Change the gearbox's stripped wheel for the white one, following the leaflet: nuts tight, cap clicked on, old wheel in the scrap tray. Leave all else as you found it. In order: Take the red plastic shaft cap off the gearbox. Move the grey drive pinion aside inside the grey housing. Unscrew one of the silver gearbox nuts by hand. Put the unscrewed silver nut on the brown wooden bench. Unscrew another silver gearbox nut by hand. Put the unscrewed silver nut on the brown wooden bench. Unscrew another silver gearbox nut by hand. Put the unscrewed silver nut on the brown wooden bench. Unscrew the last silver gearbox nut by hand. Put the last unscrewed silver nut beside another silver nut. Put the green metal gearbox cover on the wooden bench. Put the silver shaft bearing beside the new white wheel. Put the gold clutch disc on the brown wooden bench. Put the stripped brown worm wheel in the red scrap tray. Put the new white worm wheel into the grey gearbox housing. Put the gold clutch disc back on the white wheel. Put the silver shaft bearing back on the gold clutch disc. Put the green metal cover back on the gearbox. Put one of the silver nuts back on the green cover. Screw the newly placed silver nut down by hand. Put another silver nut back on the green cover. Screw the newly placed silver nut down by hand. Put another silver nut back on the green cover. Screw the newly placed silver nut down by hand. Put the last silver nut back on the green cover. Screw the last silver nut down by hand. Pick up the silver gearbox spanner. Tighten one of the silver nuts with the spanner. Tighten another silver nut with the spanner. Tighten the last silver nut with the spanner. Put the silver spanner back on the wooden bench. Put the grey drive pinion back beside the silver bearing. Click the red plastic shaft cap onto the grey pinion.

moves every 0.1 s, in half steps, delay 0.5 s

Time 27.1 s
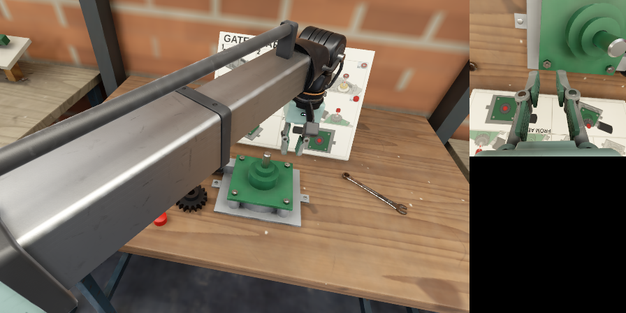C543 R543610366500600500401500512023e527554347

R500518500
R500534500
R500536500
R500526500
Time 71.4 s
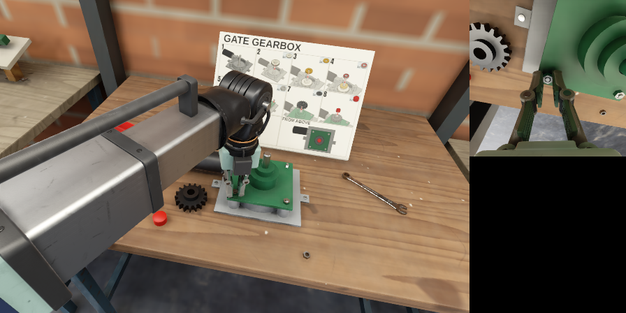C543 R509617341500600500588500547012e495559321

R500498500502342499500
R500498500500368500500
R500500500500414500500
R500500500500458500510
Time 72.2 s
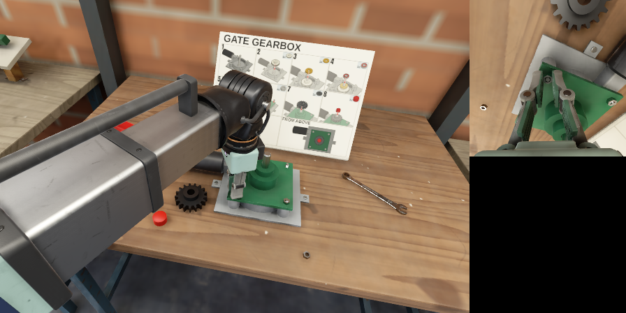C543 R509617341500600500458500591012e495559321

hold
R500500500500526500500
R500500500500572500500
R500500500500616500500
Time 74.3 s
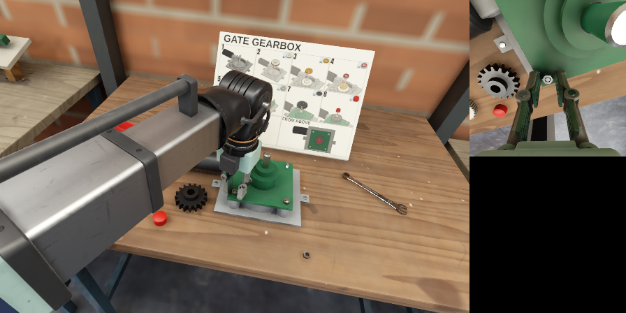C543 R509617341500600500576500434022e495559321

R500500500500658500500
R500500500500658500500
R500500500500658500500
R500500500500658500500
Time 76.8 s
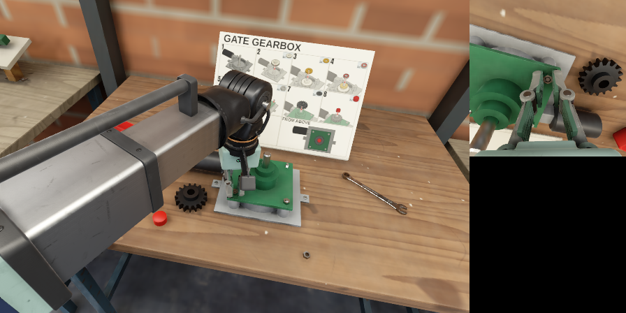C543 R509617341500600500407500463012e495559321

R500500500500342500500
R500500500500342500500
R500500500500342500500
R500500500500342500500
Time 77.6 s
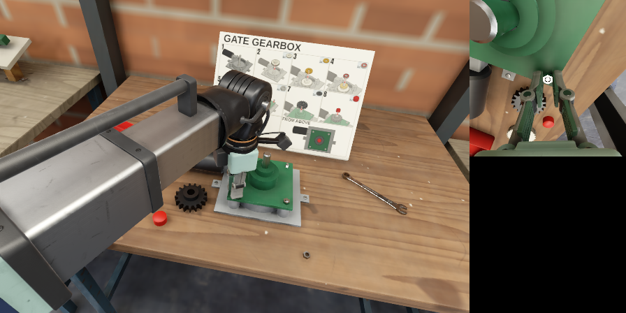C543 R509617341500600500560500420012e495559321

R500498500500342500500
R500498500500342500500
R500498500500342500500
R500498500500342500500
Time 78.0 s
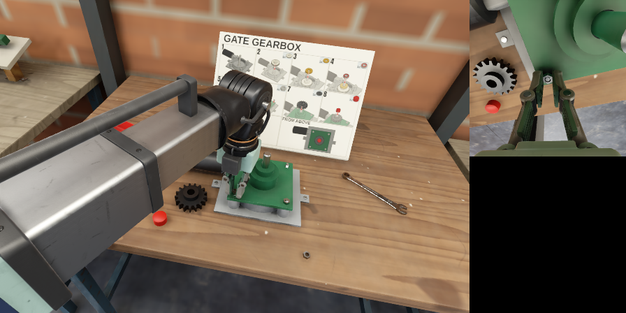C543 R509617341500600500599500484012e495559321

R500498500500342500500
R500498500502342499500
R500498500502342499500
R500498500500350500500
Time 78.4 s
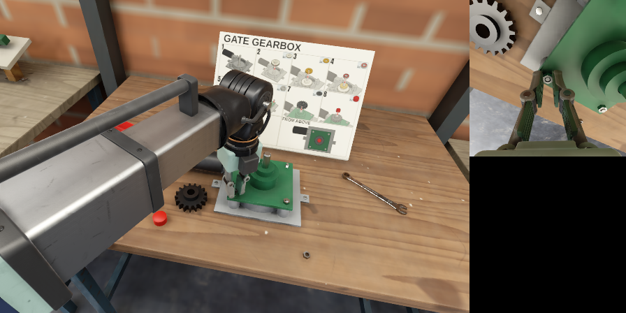C543 R509617341500600500568500573012e495559321

R500498500500390500500
R500500500500436500510
R500500500500474500509
hold
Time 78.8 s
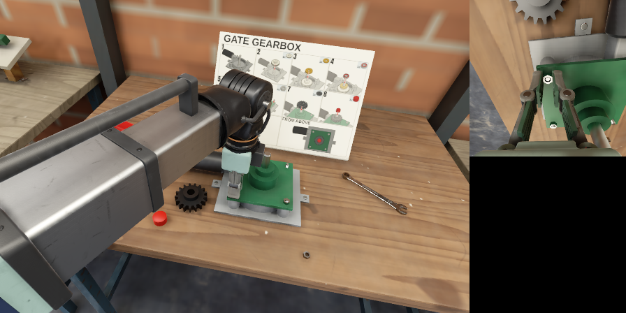C543 R509617341500600500499500600012e495559321

R500500500500498500500
R500500500500508500500
R500500500500548500500
R500500500500596500500
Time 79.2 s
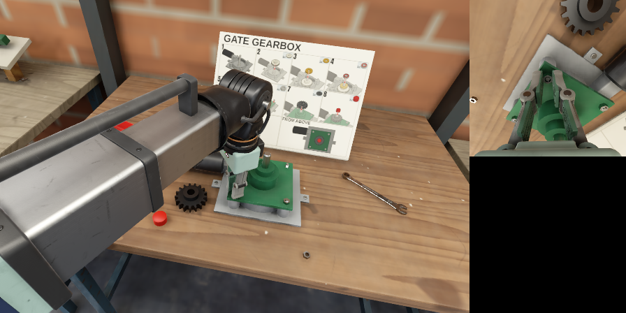C543 R509616341500600500453500588022e495559321

R500500500500632500500
R500500500500650500500
R500500500500654500500
R500500500500658500500
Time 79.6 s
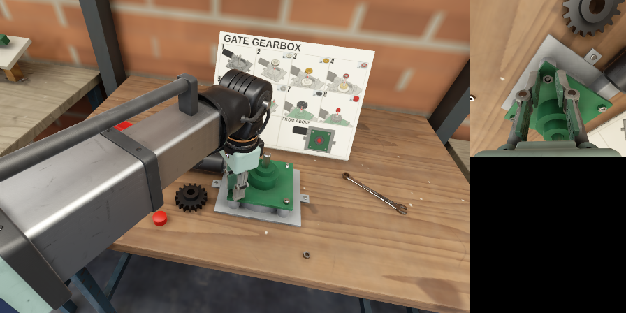C543 R509616341500600500458500591022e495559321

R500500500500658500500
R500500500500658500500
R500500500500658500500
R500500500500658500500
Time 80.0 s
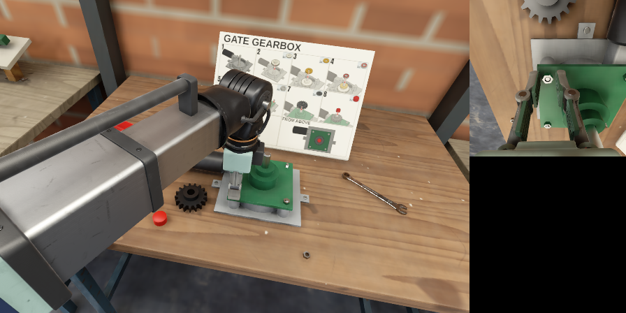C543 R509616341500600500532500595022e495559321

R500500500500658500500
R500500500500658500500
R500500500500658500500
R500500500500658500500
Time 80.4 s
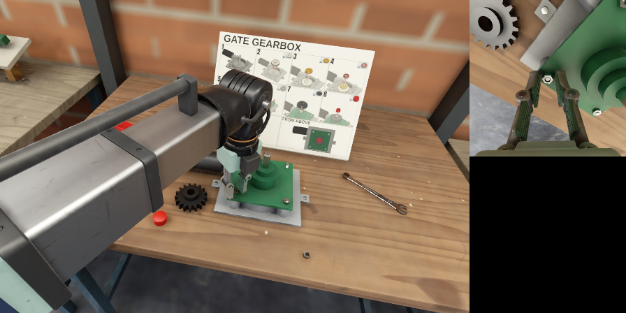C543 R509616341500600500593500537022e495559321

R500500500500658500500
R500500500500658500500
R500500500500658500500
R500500500500658500500
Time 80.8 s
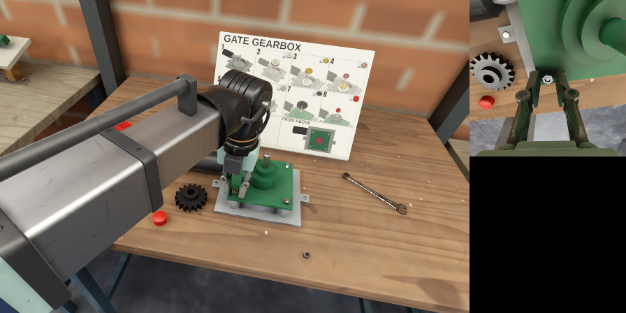C543 R509616341500600500588500452022e495559321

R500500500500658500500
R500500500500658500500
R500500500500658500500
R500500500500658500500
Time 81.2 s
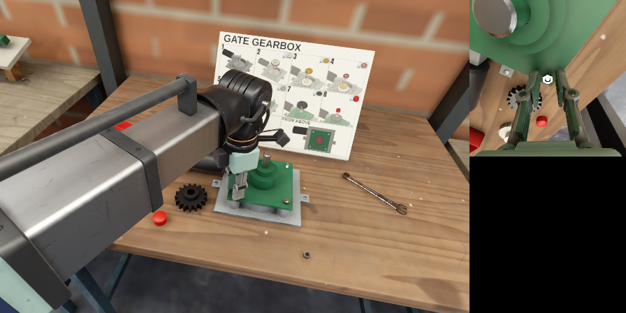C543 R509616341500600500509500400022e495559321

R500500500500658500500
R500500500500650500479
R500500500500610500500
hold
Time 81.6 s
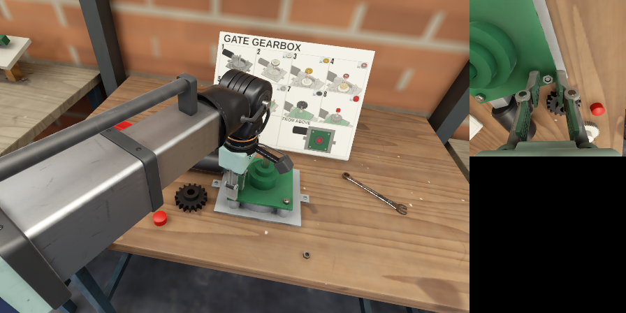C543 R509616341500600500438500422022e495559321

R500500500502526499500
hold
hold
R500500500500492500500
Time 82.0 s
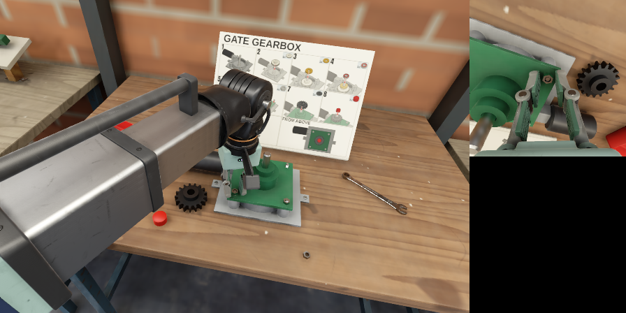C543 R509616341500600500400500491022e495559321

R500500500500452500500
R500500500500404500500
R500500500500368500500
R500500500500350500500
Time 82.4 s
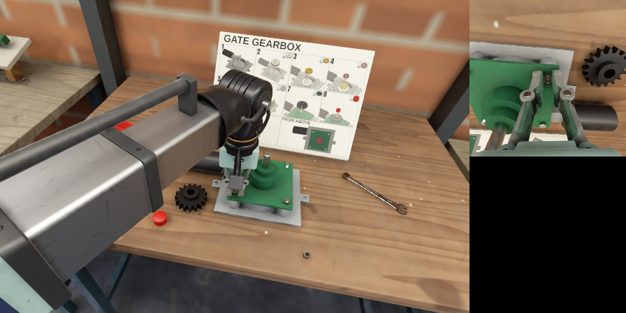C543 R509616341500600500400500502013e495559321

R500500500500344500500
R500500500500342500500
R500500500500342500500
R500500500500342500500
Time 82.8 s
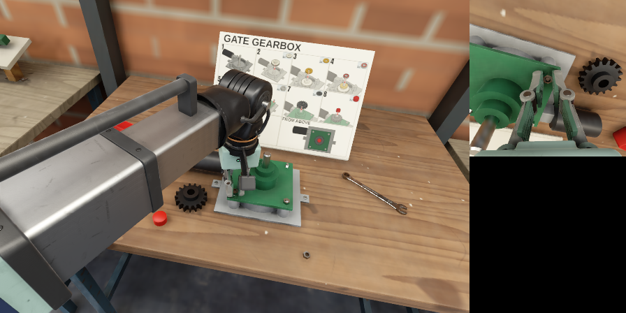C543 R509616341500600500407500463012e495559321

R500500500500342500500
R500500500500342500500
R500500500500342500500
R500500500500342500500
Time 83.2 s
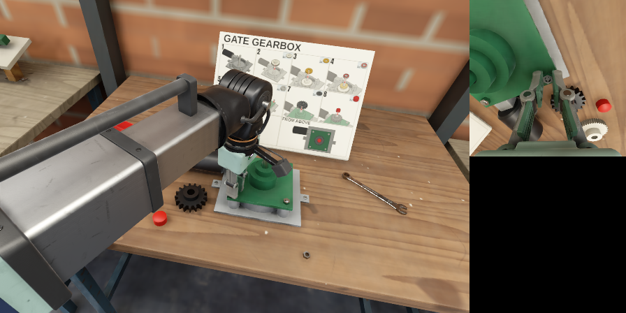C543 R509616341500600500467500405012e495559321

R500500500500342500500
R500500500500342500500
R500500500500342500500
R500500500500342500500
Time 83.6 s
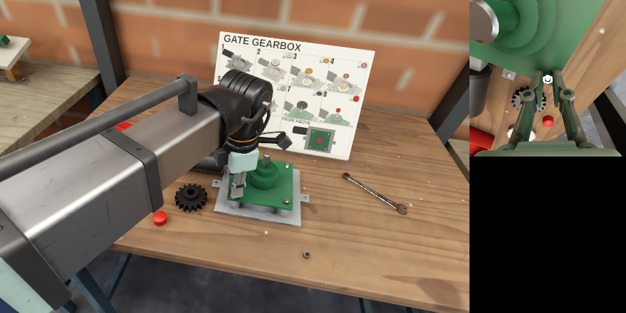C543 R509616341500600500551500414012e495559321

R500500500500342500500
R500500500500342500500
R500500500502342499500
R500500500502342499500
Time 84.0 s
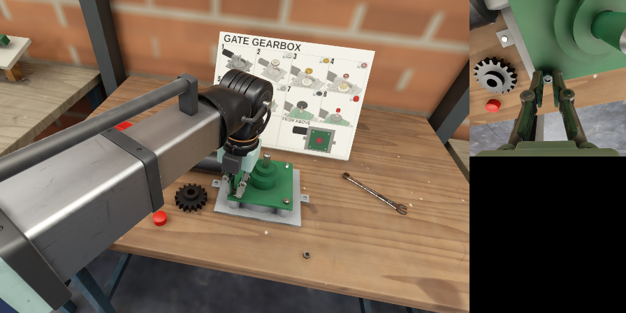C543 R509616341500600500600500495012e495559321

R500500500500342500500
R500500500500342500500
R500500500500342500500
R500500500500350500500
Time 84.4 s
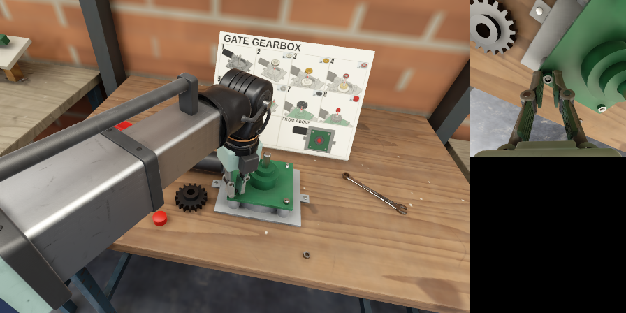C543 R509616341500600500568500573012e495559321

R500500500500390500500
hold
R500500500500474500500
hold
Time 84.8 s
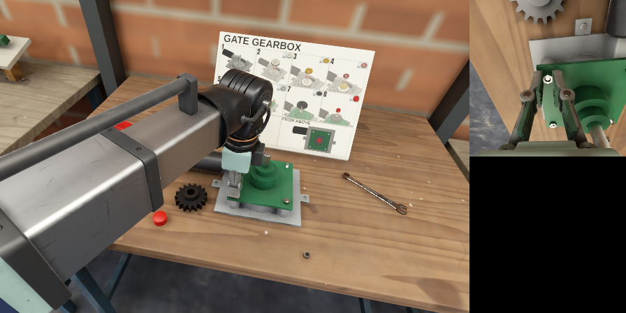C543 R509616341500600500488500599012e495559321

hold
hold
hold
R500500500500500500510
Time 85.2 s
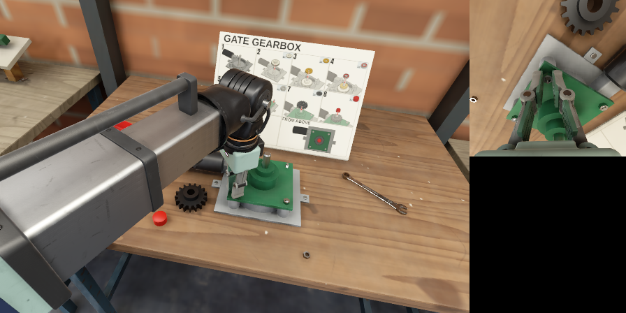C543 R509616341500600500453500588012e495559321

R500500500500500500509
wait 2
R500500500500526500500
R500500500500572500500
R500500500500616500500
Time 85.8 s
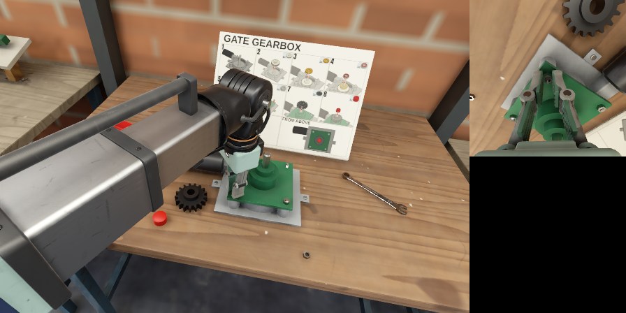C543 R509616341500600500452500588013e495559321

R500500500500644500500
R500500500500654500500
R500500500500656500500
R500500500500658500500
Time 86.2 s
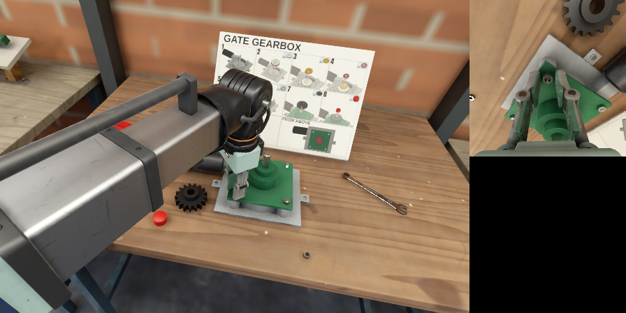C543 R509616341500600500463500593022e495559321

R500500500500658500500
R500500500500658500500
R500500500500658500500
R500500500500658500500
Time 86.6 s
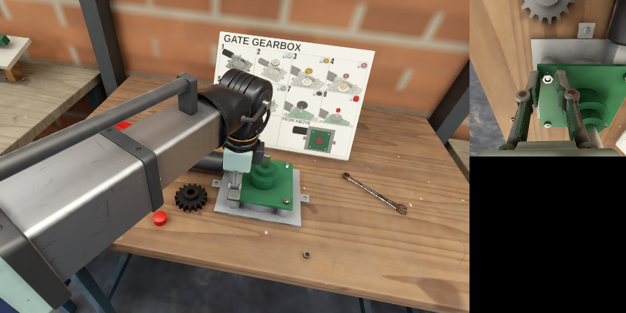C543 R509616341500600500532500595022e495559321

R500500500500658500500
R500500500500658500500
R500500500500658500500
R500500500500658500500
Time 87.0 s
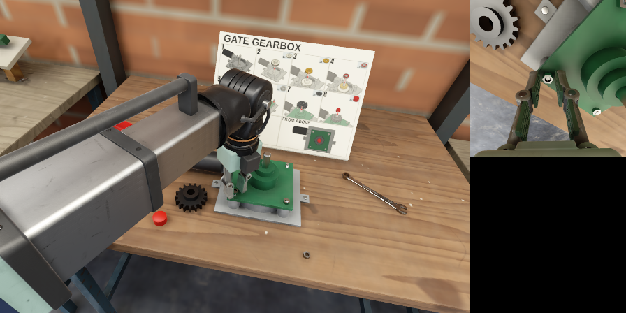C543 R509616341500600500593500537022e495559321

R500500500500658500500
R500500500500658500500
R500500500500658500500
R500500500500658500500
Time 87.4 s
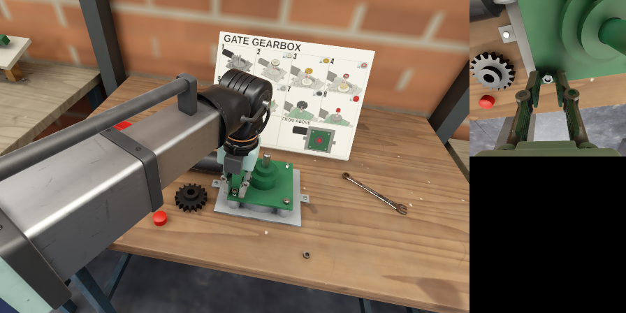C543 R509616341500600500582500443022e495559321

R500500500500658500500
R500500500500658500500
R500500500500658500500
R500500500500658500500
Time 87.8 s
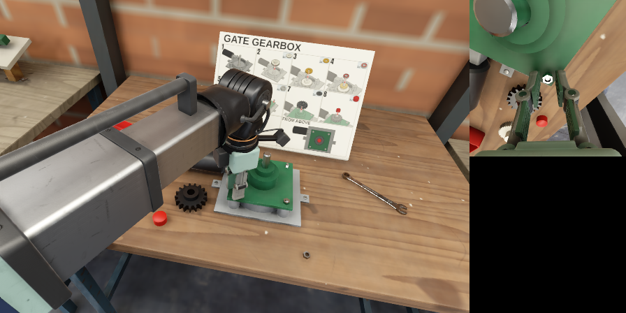C543 R509616341500600500520500402022e495559321

R500500500500658500500
R500500500500632500479
R500500500500586500500
hold
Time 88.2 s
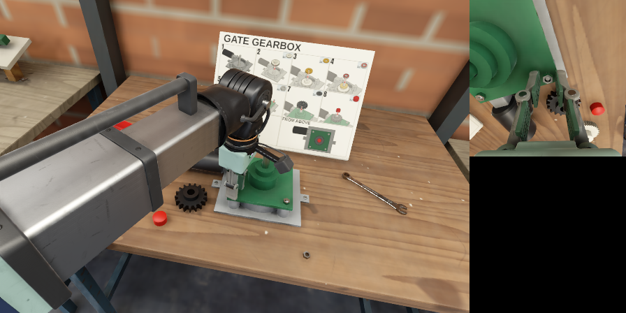C543 R509616341500600500438500422022e495559321

hold
hold
hold
R500500500500476500500
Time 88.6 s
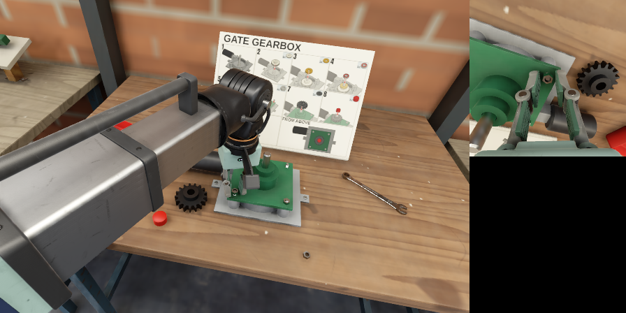C543 R509616341500600500400500491022e495559321

R500500500500432500500
R500500500500390500500
R500500500500364500500
R500500500500354500500
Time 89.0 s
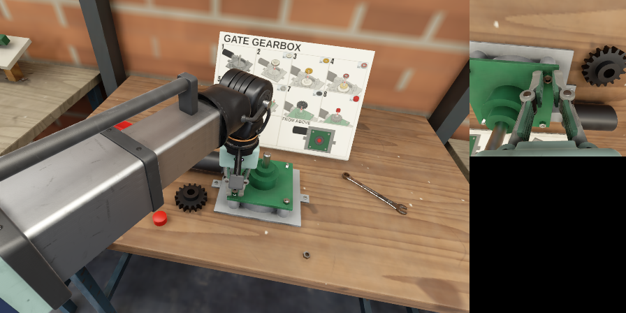C543 R509616341500600500400500502013e495559321

R500500500500350500500
R500500500500348500500
R500500500500348500500
R500498500500348500500
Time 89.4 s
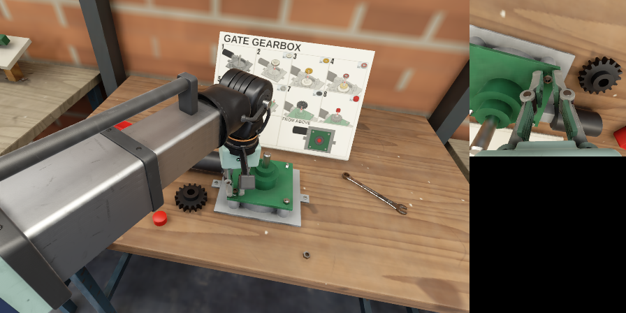C543 R509616341500600500406500465012e495559321

R500498500500350500500
R500498500500350500500
R500498500500350500500
R500498500500348500500
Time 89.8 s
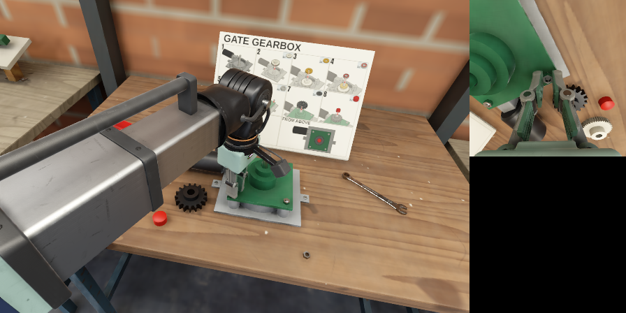C543 R509616341500600500472500404012e495559321

R500498500500348500500
R500498500500348500500
R500498500500350500500
R500498500500350500500
